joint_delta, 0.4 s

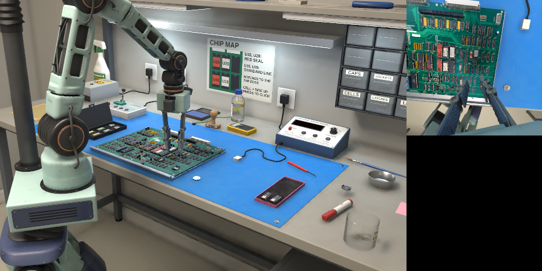R joints -23 9 4 122 -1 49 -29, 370 168 78, 0 0 -100, 84 -55 0, 31. Torso joints 338. Base. Camera 84 -1146 617, 26 90 -35, 96 -28 1

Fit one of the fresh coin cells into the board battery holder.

R411539583449479513495500 B500500500
